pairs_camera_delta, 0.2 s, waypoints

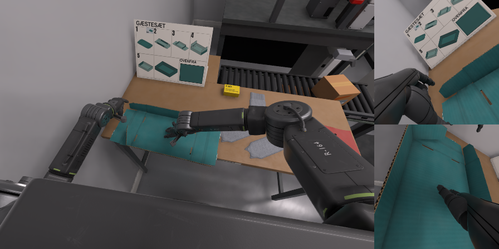R -35 80 718, 22 68 70, -66 -43 62, 29, tips 48 87 63, 17 125 76, 6 131 83, -25 110 74, -33 102 73. L -290 -64 726, 2 33 94, -5 94 -33, 61, tips 13 10 103, 13 -89 104, 5 -37 62, -8 -33 55, -18 -33 50. Base. Head 8 59. Camera 1474, 0 -52 -86

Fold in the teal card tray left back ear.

R: position x=+2 y=+5 z=+3 rotation rx=-1.9 ry=+1.4 rz=-0.9 grip=-3 thumb thumb_x=+0 thumb_y=+0 thumb_z=+0 index index_x=-1 index_y=+0 index_z=+0 middle middle_x=+1 middle_y=-7 middle_z=+7 ring ring_x=+0 ring_y=+0 ring_z=+0 little little_x=+0 little_y=+1 little_z=-1 | L: position x=+13 y=-51 z=+27 rotation rx=+0.2 ry=+0.0 rz=+0.1 grip=+1 thumb thumb_x=+0 thumb_y=+0 thumb_z=+0 index index_x=+0 index_y=+0 index_z=+0 middle middle_x=+0 middle_y=+0 middle_z=+0 ring ring_x=+0 ring_y=+0 ring_z=+0 little little_x=+1 little_y=+0 little_z=-1
